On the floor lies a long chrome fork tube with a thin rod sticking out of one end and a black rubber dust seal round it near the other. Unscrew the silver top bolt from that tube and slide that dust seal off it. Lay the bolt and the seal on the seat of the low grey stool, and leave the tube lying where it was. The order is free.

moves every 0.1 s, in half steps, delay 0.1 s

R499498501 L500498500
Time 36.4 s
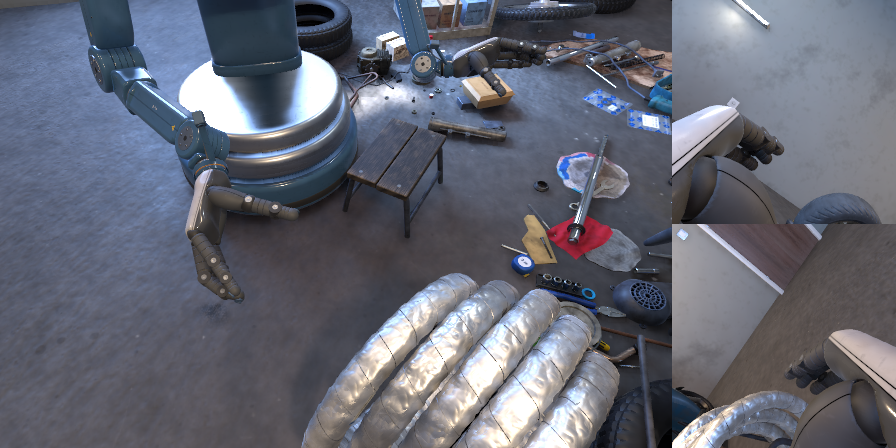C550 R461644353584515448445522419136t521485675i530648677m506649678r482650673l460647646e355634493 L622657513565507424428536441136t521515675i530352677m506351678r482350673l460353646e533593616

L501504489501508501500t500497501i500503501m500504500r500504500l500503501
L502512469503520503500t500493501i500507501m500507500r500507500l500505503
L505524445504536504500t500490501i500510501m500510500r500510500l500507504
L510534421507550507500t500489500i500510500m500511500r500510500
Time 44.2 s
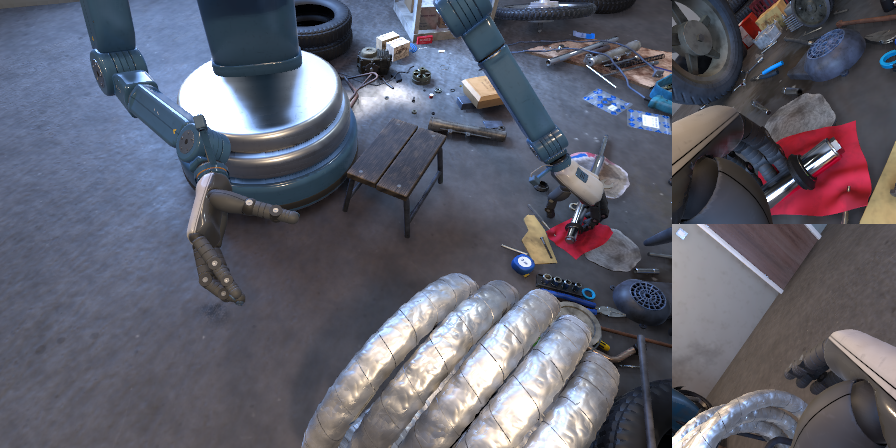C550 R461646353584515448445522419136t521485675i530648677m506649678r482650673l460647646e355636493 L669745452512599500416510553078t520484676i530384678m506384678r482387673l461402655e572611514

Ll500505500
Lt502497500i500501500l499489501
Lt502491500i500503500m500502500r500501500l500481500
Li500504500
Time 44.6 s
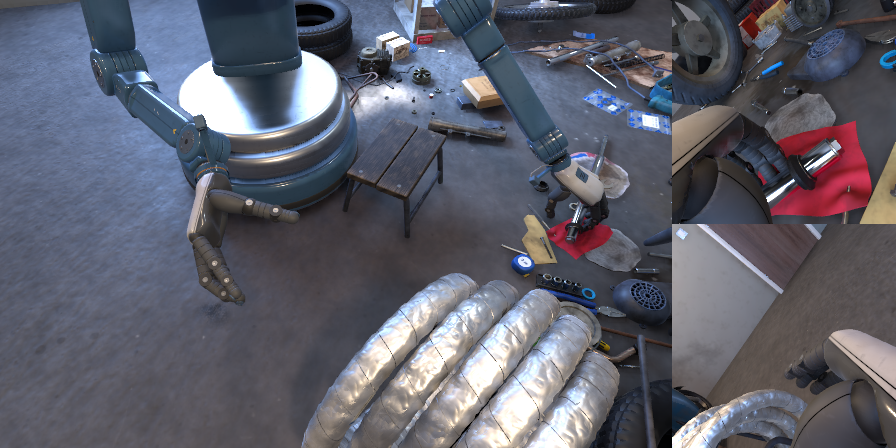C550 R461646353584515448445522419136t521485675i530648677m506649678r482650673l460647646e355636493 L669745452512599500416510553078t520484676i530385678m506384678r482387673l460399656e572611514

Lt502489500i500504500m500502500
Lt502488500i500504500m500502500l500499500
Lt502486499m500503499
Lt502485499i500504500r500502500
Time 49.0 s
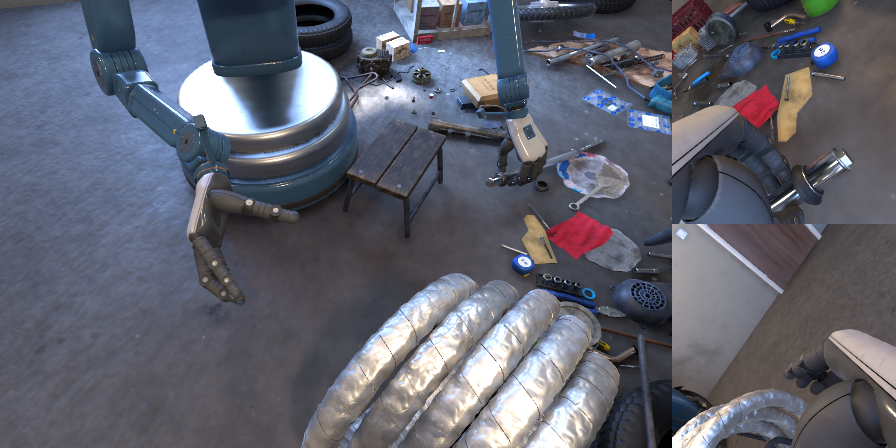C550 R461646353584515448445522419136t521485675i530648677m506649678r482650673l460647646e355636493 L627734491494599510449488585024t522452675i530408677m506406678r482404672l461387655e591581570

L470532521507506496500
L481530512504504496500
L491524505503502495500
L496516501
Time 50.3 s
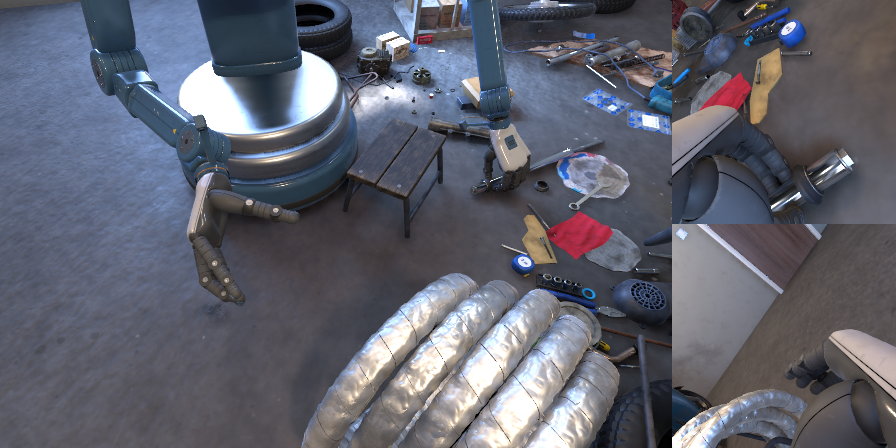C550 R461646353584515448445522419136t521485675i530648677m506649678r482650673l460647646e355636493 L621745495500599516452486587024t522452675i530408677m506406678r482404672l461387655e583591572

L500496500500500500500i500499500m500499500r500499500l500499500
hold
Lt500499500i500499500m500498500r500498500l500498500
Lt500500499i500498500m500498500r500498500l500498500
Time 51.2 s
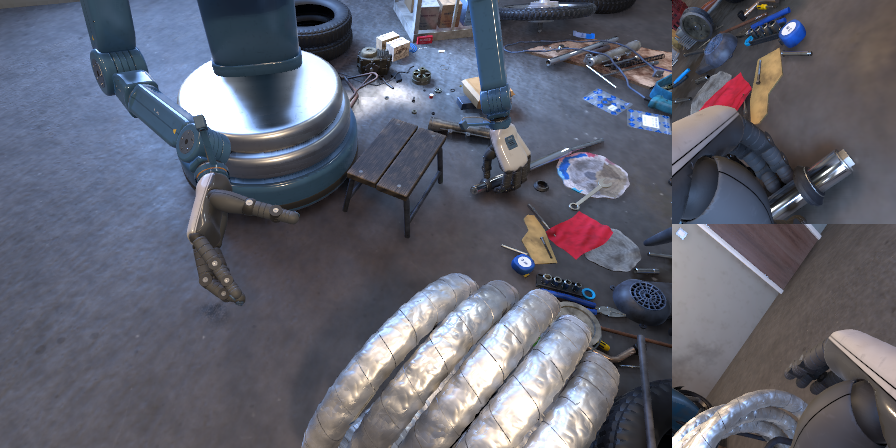C550 R461646353584515448445522419136t521485675i530648677m506649678r482650673l460647646e355636493 L622745495500599516452486587043t521464676i530401678m506399678r482397672l461380655e583591572

L500496500l500502500
Ll500502500
Ll500503500
L508496503l500503500
L526492509
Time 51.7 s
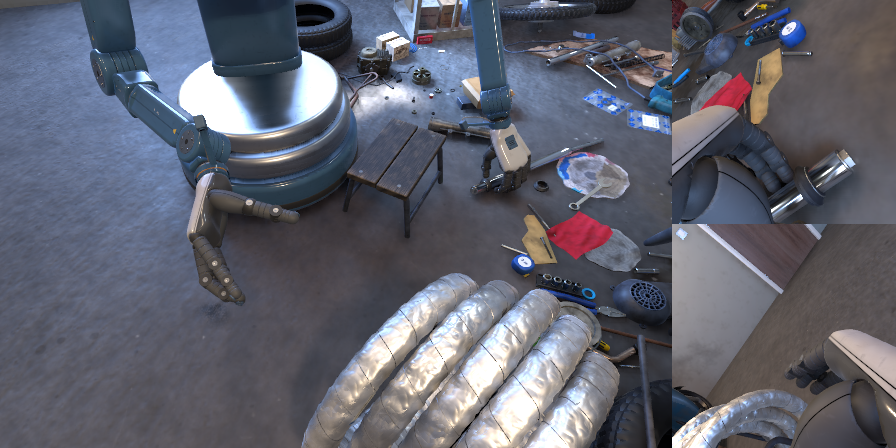C550 R461646353584515448445522419136t521485675i530648677m506649678r482650673l460647646e355636493 L622745495500599516452486587046t521467677i530400678m506400678r482399672l461383655e583591572

L547488520497500500500l500503500
L565490531491502502500
L577494538487504504500l500503500
L584494543484504503500l500503500
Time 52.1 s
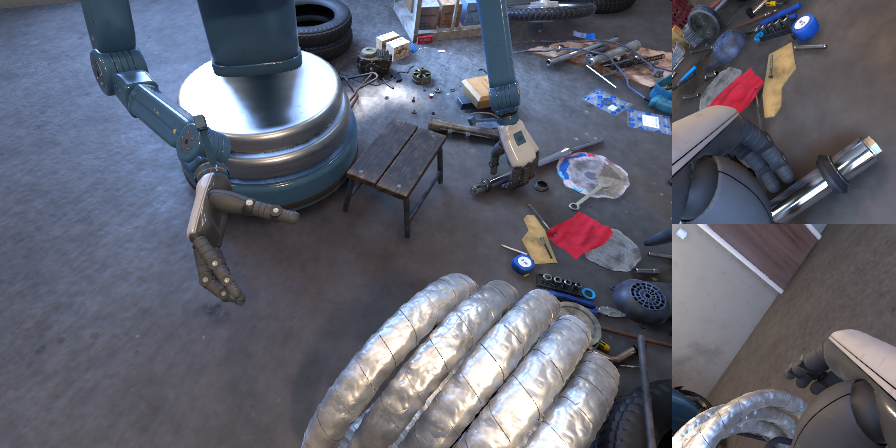C550 R461646353584515448445522419136t521485675i530648677m506649678r482650673l460647646e355636493 L630744499500599514453488587046t521467677i530400678m506400678r482399672l461386655e587587569

L582496544481504503500l500503500e510508457
L580498544483504502500l500503500e494532454
L566504538489502502500e482546449
L552506526l500503500e477548448
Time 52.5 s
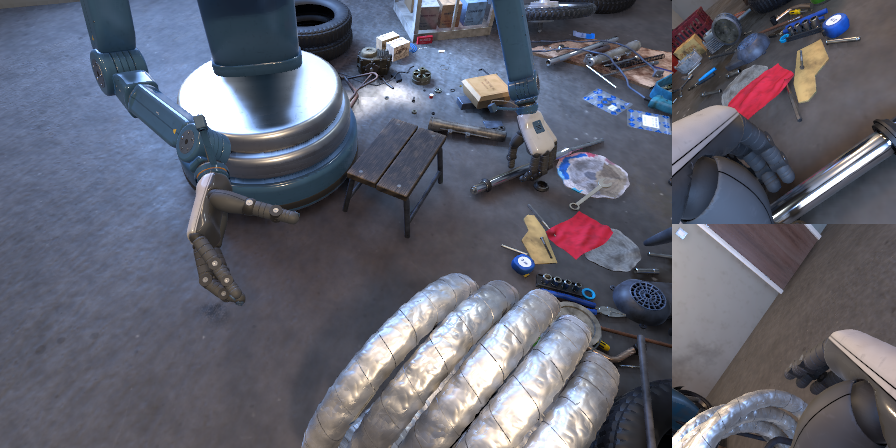C550 R461646353584516448445522419136t521485675i530648677m506649678r482650673l460647646e355636493 L648744507497600501456498590046t521467677i530400678m506400678r482399672l461390655e591588560

L537508518499500499500l500503500e476546452
L525506513l500503500e478540461
L515504508l500503500e483528472
L505500503e491514484
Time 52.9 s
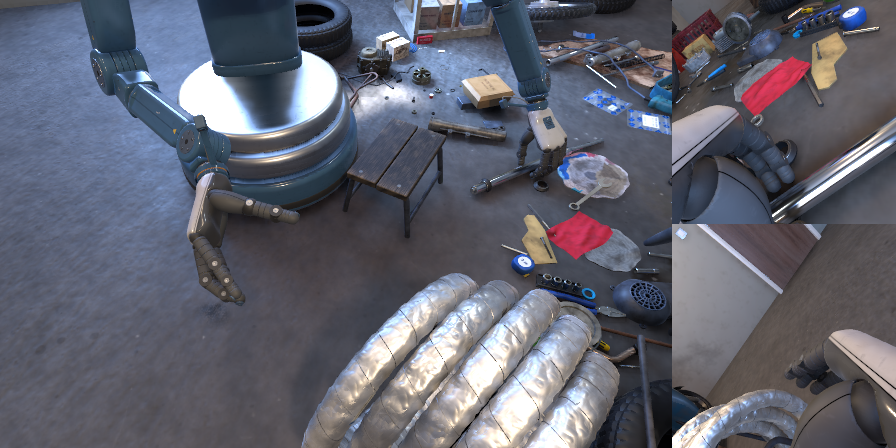C550 R461646353584516448445522419136t521485675i530648677m506649678r482650673l460647646e355636493 L657746511496600498457501590046t521467677i530400678m506400678r482399672l461394655e586597550

Ll500502500e497506494
hold
hold
L500498500t500497500i500502500m500503500r500502501l500503500
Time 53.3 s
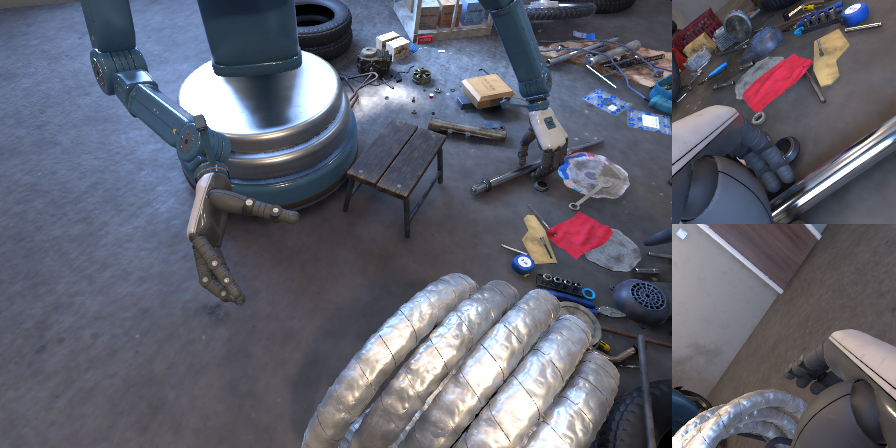C550 R461646353584515448445522419136t521485675i530648677m506649678r482650673l460647646e355636493 L657746512497600498457500590046t521467677i530400678m506400678r482399672l461396655e585598548

L499498501500498500500t500495500i500504500m499505500r500504501l500505500
L497500503r500504500l500505500
L498500504500498500500t500496500i500504500m500505500r500506500l500505500
L498500504500498500500t500496500i500504500m500505500r500506500l500505500
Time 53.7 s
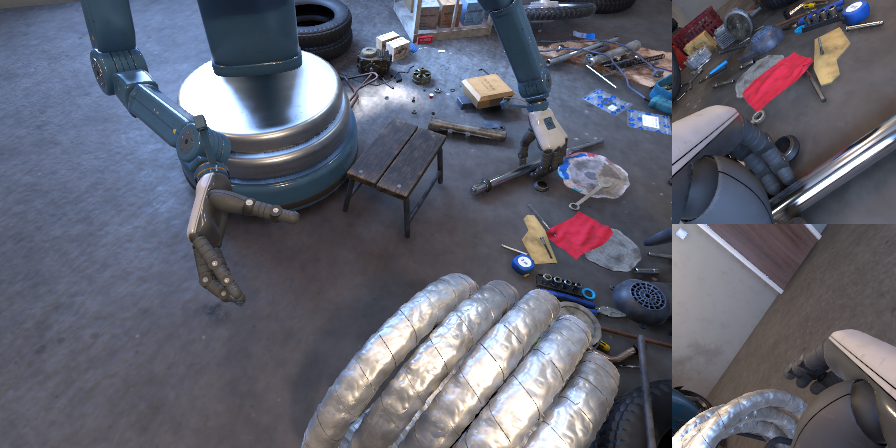C550 R461646353584515448445522419136t521485675i530648677m506649678r482650673l460647646e355636493 L658747512497600499456500590038t521463677i530404678m505404678r482402673l461401655e585599548

Lt500496500i500504500m500505500l500505500
Lt500495500i500504500m500505500r500506500l500505500
Lt500495500i500504500m500505500r500506500l500505500
Lt499494500i500504500m500505500r500506500l500505500
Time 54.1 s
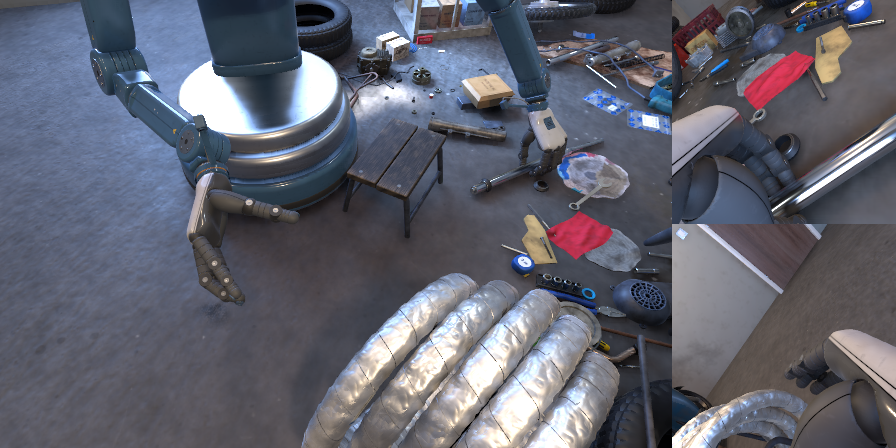C550 R461646353584515448445522419136t521485675i530648677m506649678r482650673l460647646e355636493 L658747513497600499455500589031t522460677i530408678m505409678r482409673l461407655e584599548

Lt499493499i500504500m500505500r500501500l500505500
Lt499497499i500504500m500501500l500505500
Lt499495499i500499500m500501500r500502499l500503500
Lt500486496i500504498m500503498r500503499
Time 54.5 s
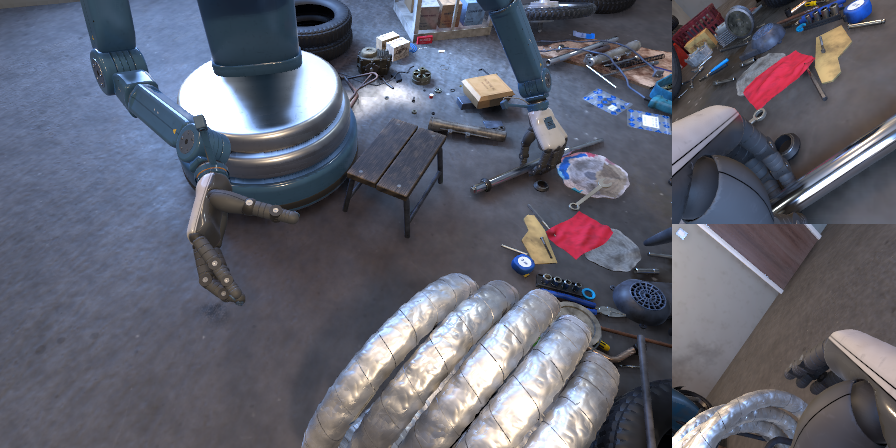C550 R461646353584515448445522419136t521485675i530648677m506649678r482650673l460647646e355636493 L658747513497600499455500589025t522459677i530412678m505413678r482412673l461413655e585599548

Lt502475493i499510497m500506498r500503499
Lt502469490i499514496m501508497r500504499
L497496500
L497494500m501509497r501505498
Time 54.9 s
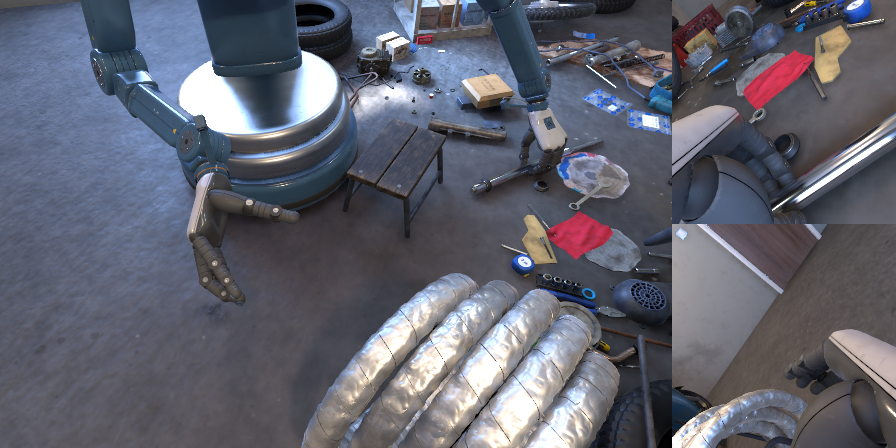C550 R461646353584515448445522419136t521485675i530648677m506649678r482650673l460647646e355636493 L658747513497600499455500590022t522456677i530413678m505413678r482412673l461414655e584599548

L497490500r501506498
L497482500t502473491
L499476499
L501468499
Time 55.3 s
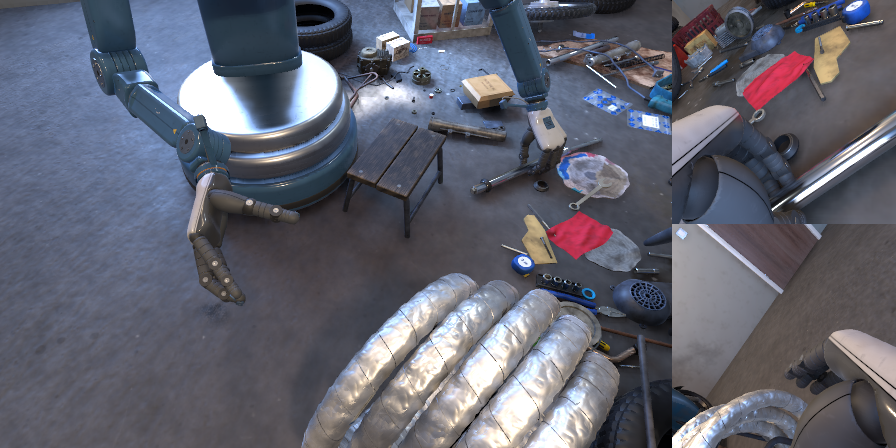C550 R461646353584516448445522419136t521485675i530648677m506649678r482650673l460647646e355636493 L657746513497600499455500590022t522455677i530412678m506413678r482413673l461414655e586597550

L500466497
L499462499i500516494
L497468500
L499474499
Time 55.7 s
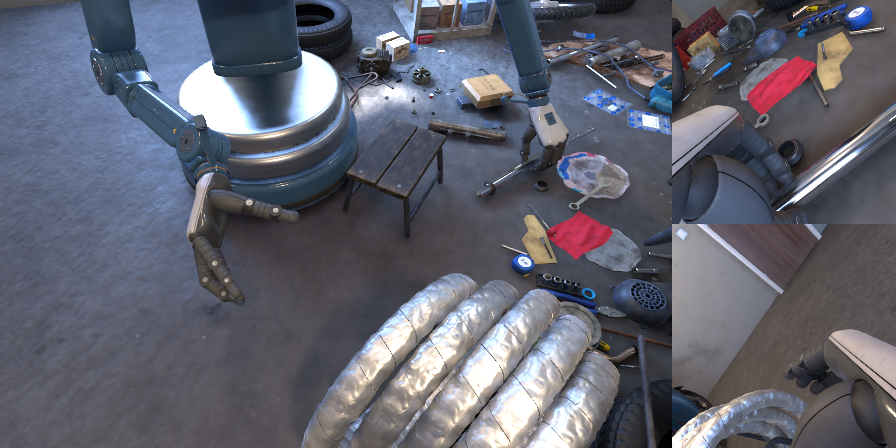C550 R461646353584515448445522419136t521485675i530648677m506649678r482650673l460647646e355636493 L657742512497600499455500589021t524455676i530411678m506414678r482415672l461414655e590589556

L496482498
hold
hold
Lt498474491r500503499
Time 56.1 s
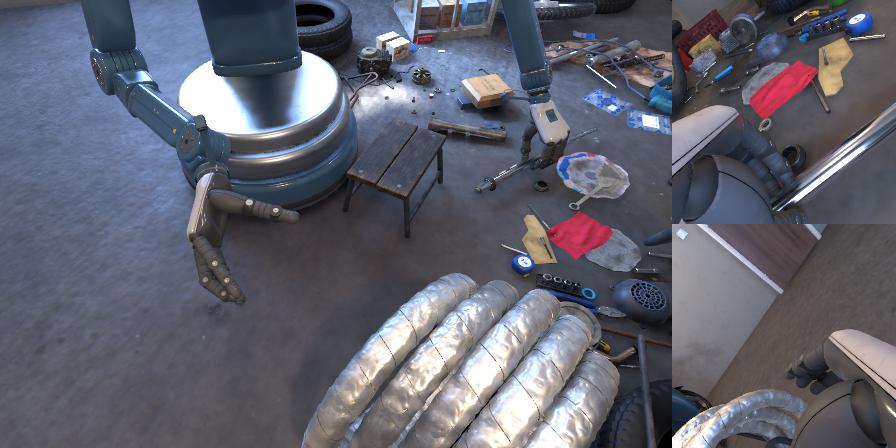C550 R461646353584515448445522419136t521485675i530648677m506649678r482650673l460647646e355636493 L656739512497600499455500589021t524455677i530412678m506414678r482415673l461414655e592586558

hold
L497490500
L490484495
L479478489500498500500
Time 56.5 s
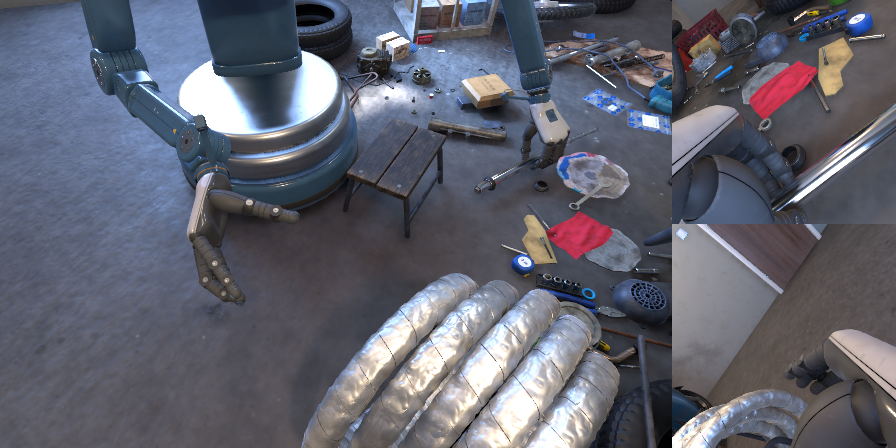C550 R461646353584515448445522419136t521485675i530648677m506649678r482650673l460647646e355636493 L656739512497600499455500589021t524455677i530412678m506414678r482415673l461414655e592586558

L468472483
L457470476499496501500
L448466466499496501500
L437468457501494501500
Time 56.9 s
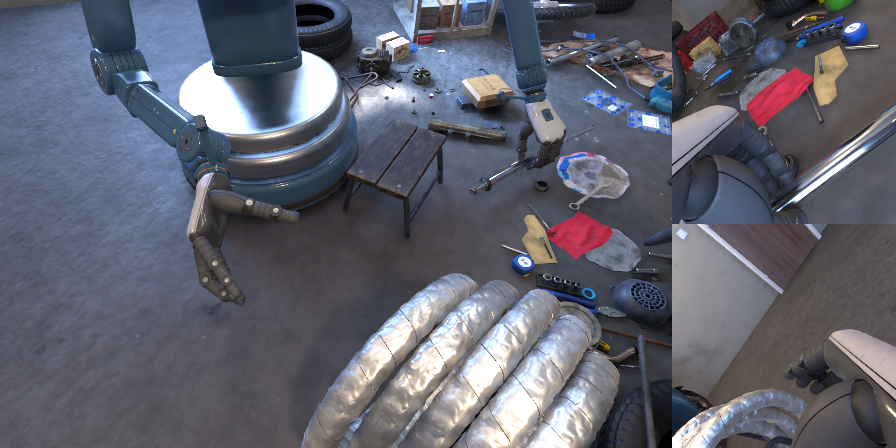C550 R461646353584515448445522419136t521485675i530648677m506649678r482650673l460647646e355636493 L650735509497600499453500588021t523455676i530412678m506413678r482414673l461414655e594580565

L427472445504490504500
L419478436504486507500
L419480430504486507500
L422480430504486504500
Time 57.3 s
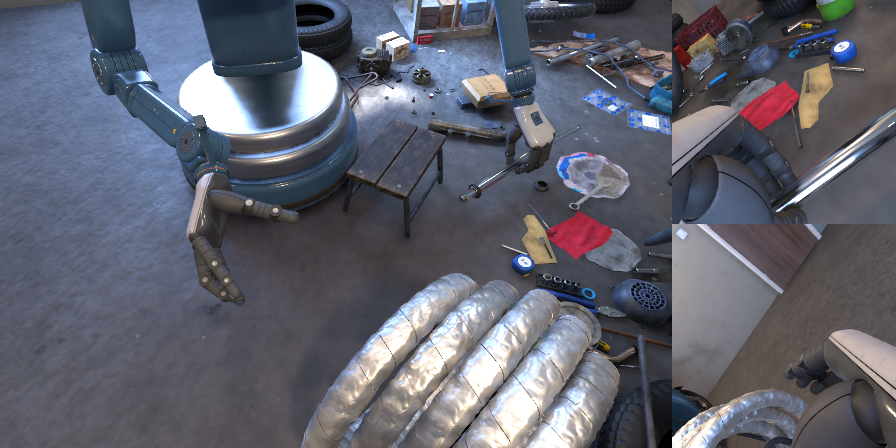C550 R460646353584515448445522419136t521485675i530648677m506649678r482650673l460647646e355636493 L636731498494600502447496585021t523455676i530412678m506413678r482414673l461415655e591578575

L426482426504488504500e457552515
L426486424504490504500e465552497
L430488418501492504500e470552484
L431490420501492504500e467554478
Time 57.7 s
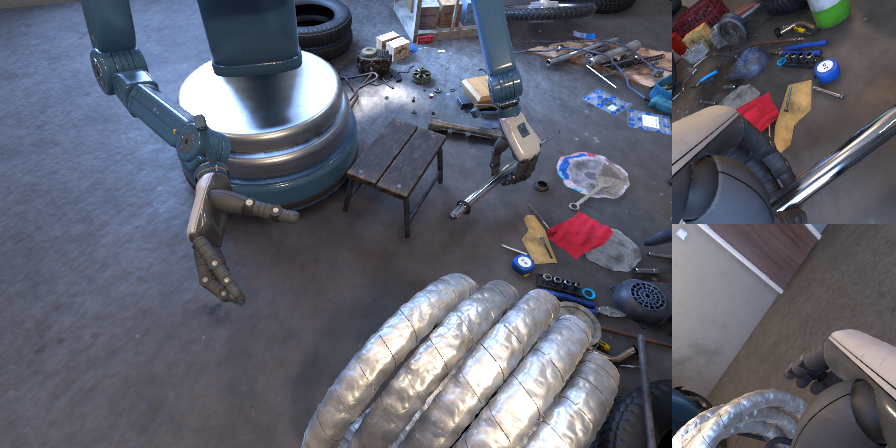C550 R461646353584515448445522419136t521485675i530648677m506649678r482650673l460647646e355636493 L620729483491599505439490579021t523455676i530412678m506413678r482414673l461415655e581589580

L434490417500494503500t498474492m500509496e468554470
L434492417501496501500e470552463
L432492418501496501500e471550459
L434492420501498501500e473546455
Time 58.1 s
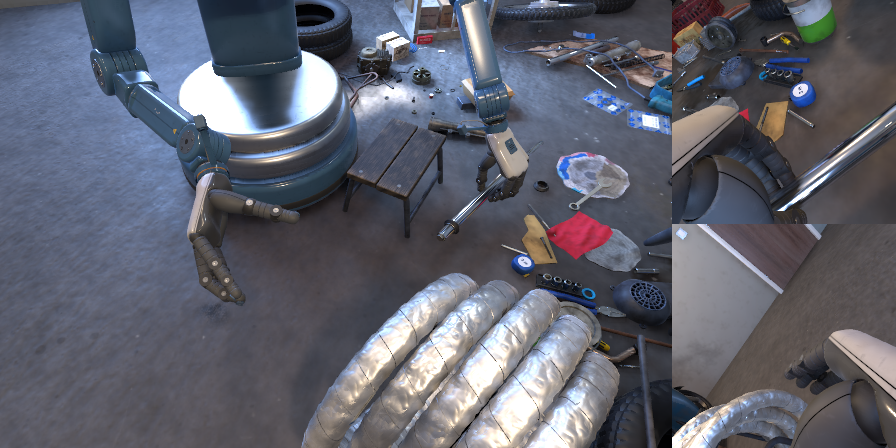C550 R461646353584516448445522419136t521485675i530648677m506649678r482650673l460647646e355636493 L605729466488599506436487576021t523455677i530412678m506413678r482414673l461415655e573601574

L432490418500502503500e474544453
L432490418499506501500e476540449
L431492420499508501500e477538448
L432492421497508500500e478536445
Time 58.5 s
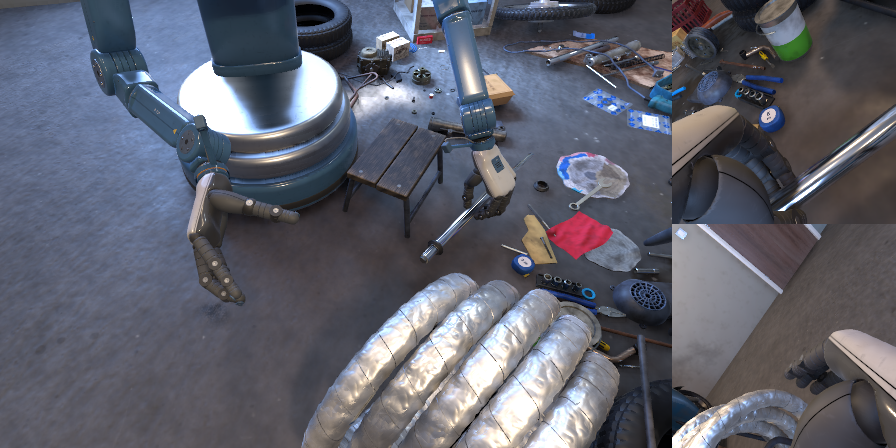C550 R461646353584516448445522419136t521485675i530648677m506649678r482650673l460647646e355636493 L591729449487599508436486576021t523455677i530412678m506413678r482414673l461415655e567611564

L431492422499508499500e478534445
L428490425499510499500
L425490428497512500500
L420494435497516500500
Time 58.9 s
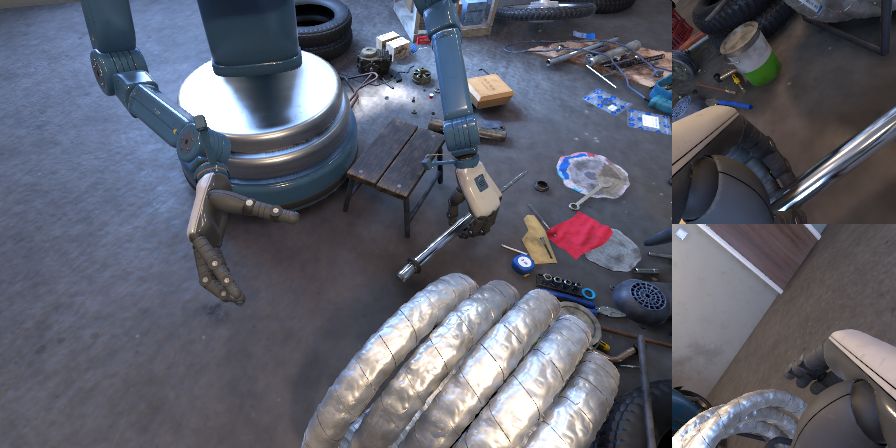C550 R461646353584515448445522419136t521485675i530648677m506649678r482650673l460647646e355636493 L576729432488599509441486580021t523455677i530412678m506414678r482414673l461415655e561618553

L414494440497518500500
L410494444497520500500
L408494445496520501500
L410494447497520500500
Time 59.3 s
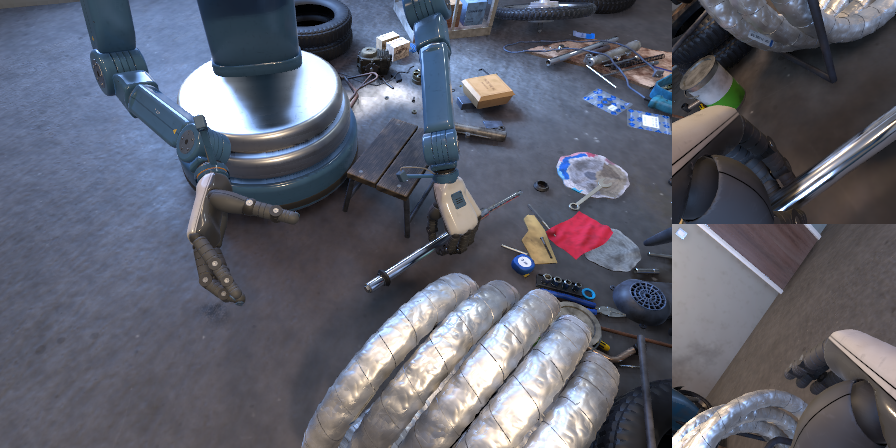C550 R461646353584515448445522419136t521485675i530648677m506649678r482650673l460647646e355636493 L559730419490599509452487587021t523455677i530412678m506414678r482414673l461415655e555623544

L408494451497520500500e477516456
L406494452494522500500e475514458
L405496459494522500500e474514462
L403498463494522500500e471514464
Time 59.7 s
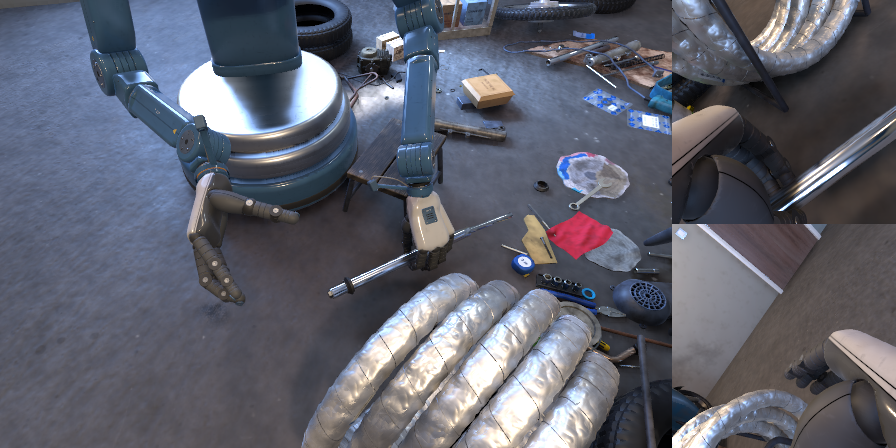C550 R461646353584515448445522419136t521485675i530648677m506649678r482650673l460647646e355636493 L539731408492599509466489593021t523455677i530412678m506414678r482414673l461415655e550627535

L400500469494522500500e469516469
L398500473493522501500e468514470
L398500476493522501500t498475491r501504499e468514470
L399500477494522500500e468512467
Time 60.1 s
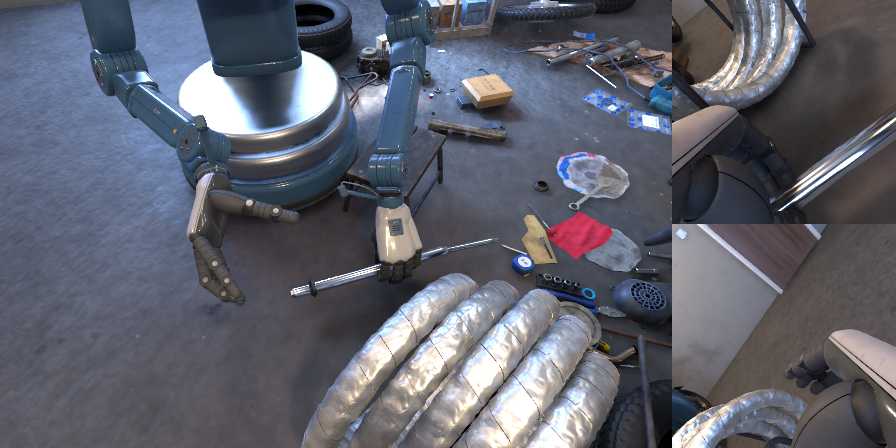C550 R461646353584516448445522419136t521485675i530648677m506649678r482650673l460647646e355636493 L518732401495600507481492598021t523455677i530412678m506414678r482414673l461415655e543630528

L398502476494522500500e467512466
L399504480493522501500
L398506481494520503500
L399508486496520501500
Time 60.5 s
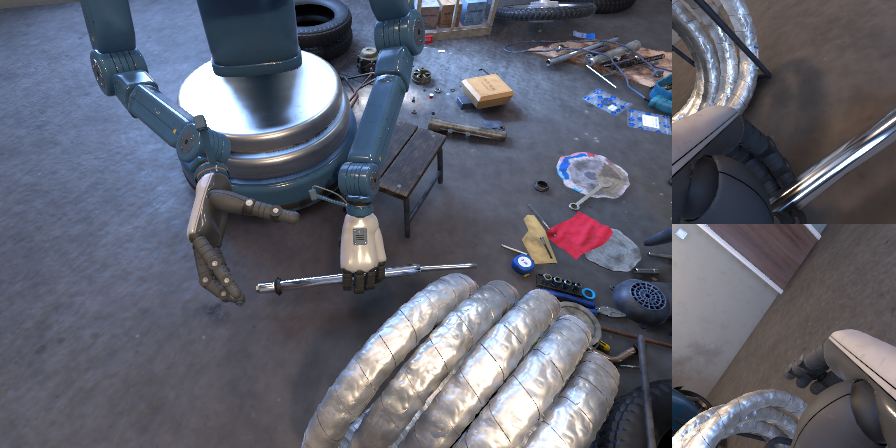C550 R461646353584515448445522419136t521485675i530648677m506649678r482650673l460647646e355636493 L497735396496600504498496600021t522455677i530412678m506414678r482414673l461415655e535633521

L396508486496518504500
L400508487496518504500
L407510489497516503500
L421512490497514503500
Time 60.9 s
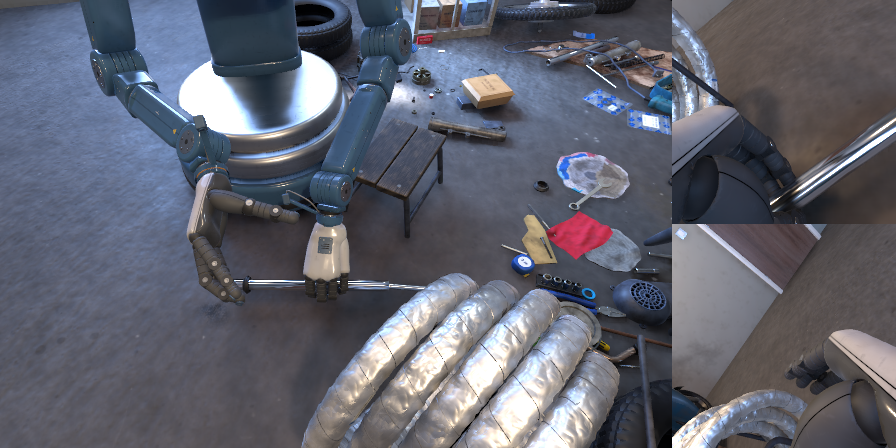C550 R461646353584515448445522419136t521485675i530648677m506649678r482650673l460647646e355636493 L475738393496600502512499599021t522455677i530412678m506414678r483414673l461415655e526635515

L445514493497508503500
L470516497497504503500
L489512499
L500510500
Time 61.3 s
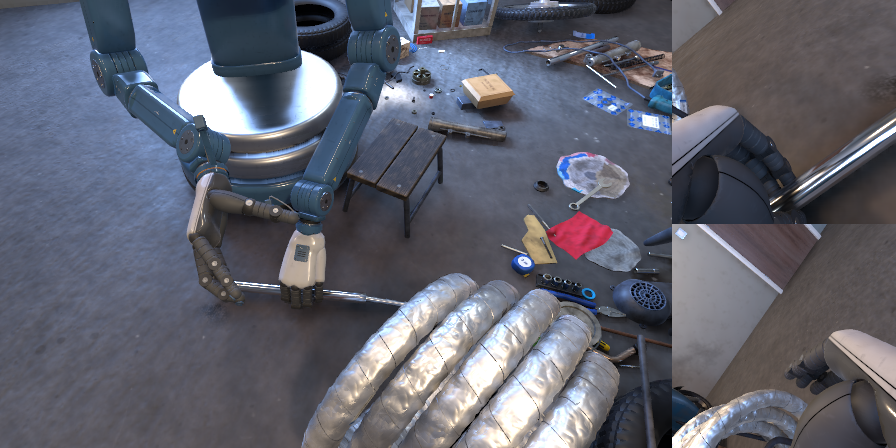C550 R460646353584515448445522419136t521485675i530648677m506649678r482650673l460647646e355636493 L463743391495600501519500598021t522455677i530412678m506414678r483414673l461415655e518635509

L501506501
L500500500
L500496500
hold
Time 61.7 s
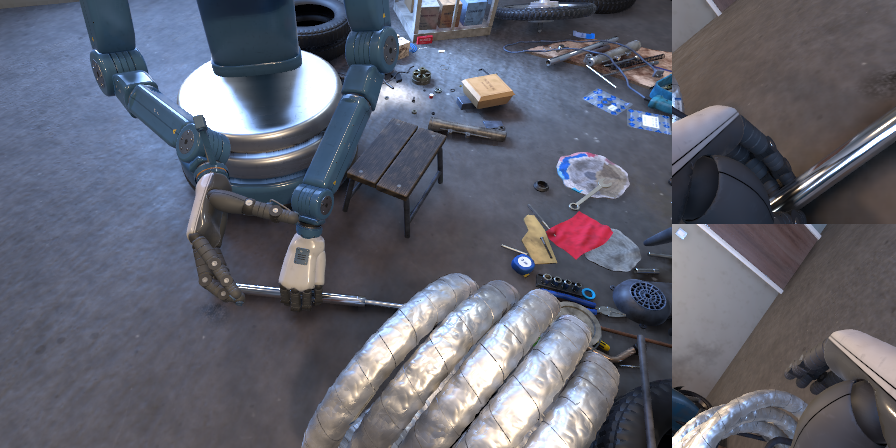C550 R460646353584515448445522419136t521485675i530648677m506649678r482650673l460647646e355636493 L463746391494600500519501598021t522455677i530412678m506414678r483414673l461415655e517635508

hold
L501500501501500499500t499484496i499510497m500505498r500503499
Lt500497500i500502500m500501500r500501500
L501498501t500501500i500499500m500499500r500499500l500499500
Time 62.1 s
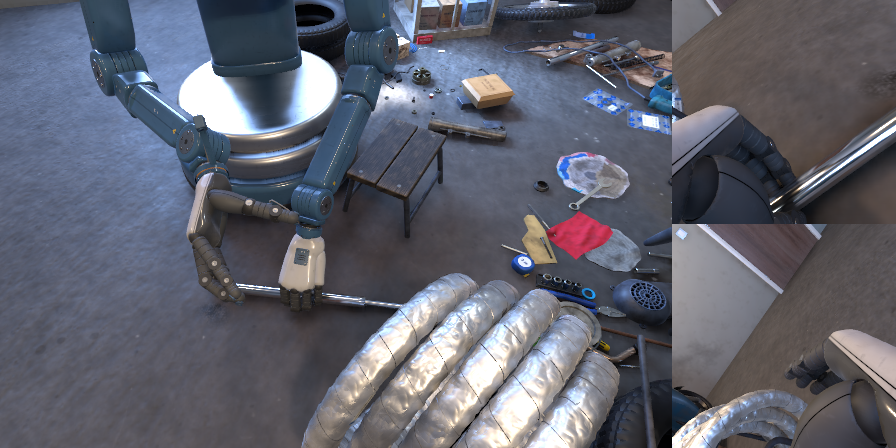C550 R460646353584515448445522419136t521485675i530648677m506649678r482650673l460647646e355636493 L463746391495600501519500598022t522456677i530413678m505414678r482414673l461415655e517635508

hold
Lt500500499i500499500m500498500r500498500l500498500
Lt500500499i500499500l500498500
Lt500503499i500496499m500495500r500496500l500496500
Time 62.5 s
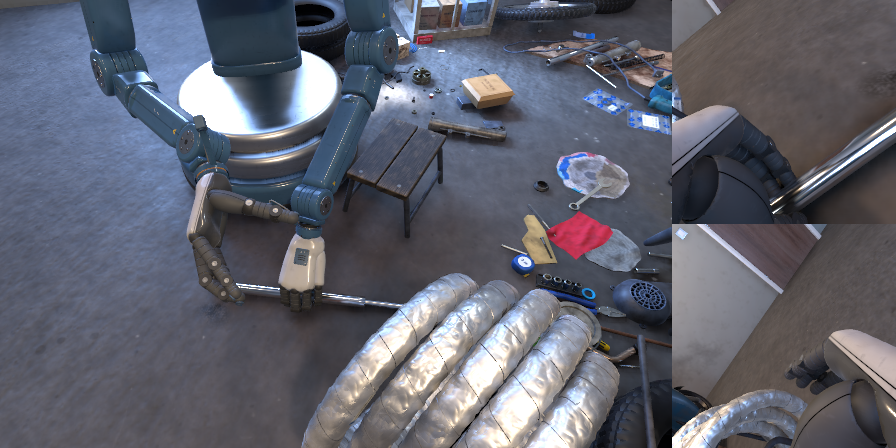C550 R460646353584515448445522419136t521485675i530648677m506649678r482650673l460647646e355636493 L463746391495600501519500598026t522459677i530411678m505413678r482412673l461413655e517635508

Lt499507500i500492500m500490500r500490500l500490500
Lt499510500i500489500m500485500r500489499l500485500
Lt499513500i500488501m500482501r500488499l501486500
Lt500510500i500489500m501483500r500489500l500486500
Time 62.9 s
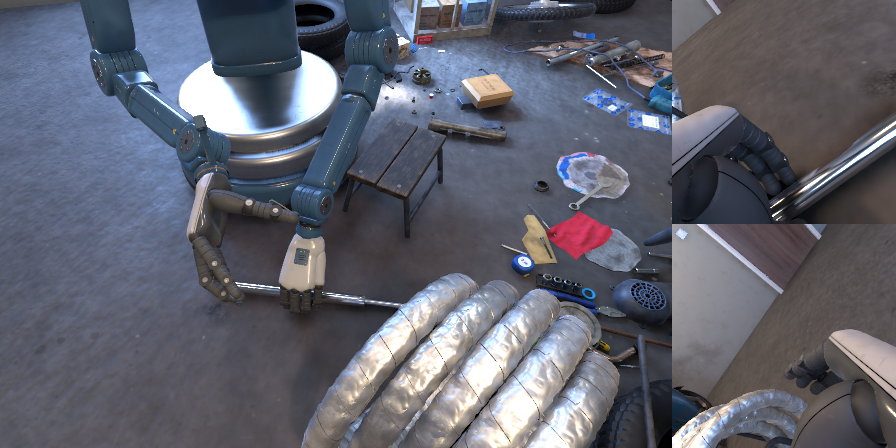C550 R460646353584515448445522419136t521485675i530648677m506649678r482650673l460647646e355636493 L463746391495600501519500598045t521467677i530401678m505401677r482402673l461400655e517635508

Lt500509500i500489500m501482499r500488500l500488500
Lt500508500i499489500m501482499r500489500l500489500
Lt500510500i499489500m500483499r500489500l500489500
Lt500510500i500489500m500485499r500489500l500489500
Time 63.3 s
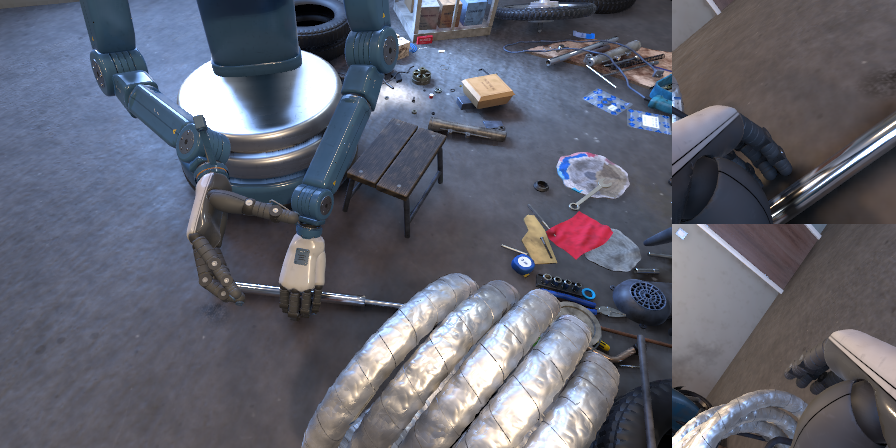C550 R460646353584515448445522419136t521485675i530648677m506649678r482650673l460647646e355636493 L463746391495600501519500598076t521479677i530387678m507378676r482387673l461384655e517635508

Lt500511500i500489500m499495501r500489500l500490499
Lt500511500i500489500r500489500l500492498
Lt500511500i500489500m499500502r500489500l500491497
Lt500511500i500490500m500495501r500489500l500491497
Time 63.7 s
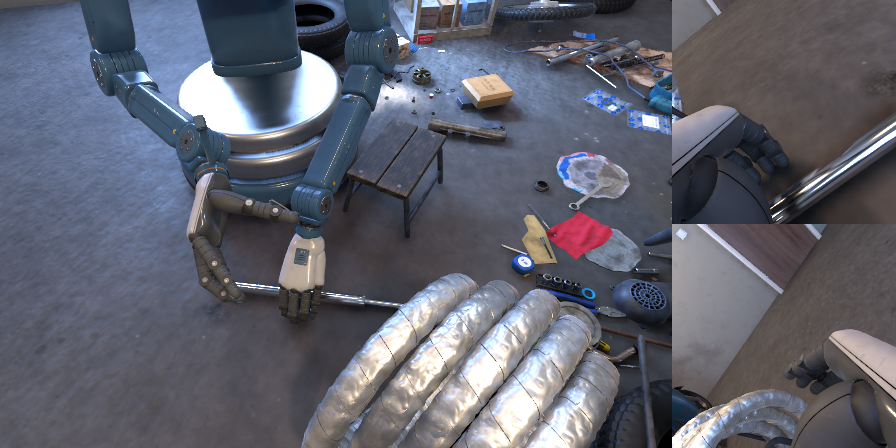C550 R460646353584515448445522419136t521485675i530648677m506649678r482650673l460647646e355636493 L463746391495600501519500598101t521493677i530372678m506369677r482373673l461371654e517635508

Lt500511500i500490500m500490501r500490500l500492497
Lt500511500i500494501m500485500r500490500l500492496
Lt501510500i500491500m500482500r500490500l499492496
Lt501510499i500492499m500481499r500491500l499491495
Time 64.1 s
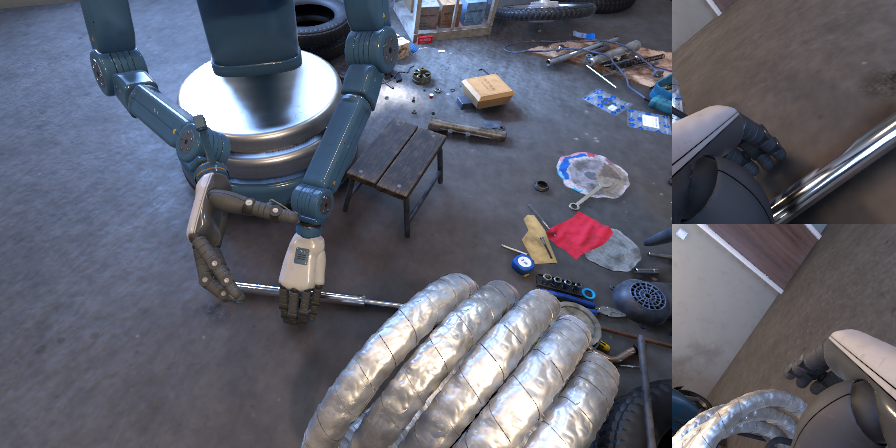C550 R460646353584515448445522419136t521485675i530648677m506649678r482650673l460647646e355636493 L463746391495600501519500598127t521508677i530360679m506359678r482359673l461361650e517635509

Li500493498m500484498r500493500
hold
Lm500501500
Lm500508502
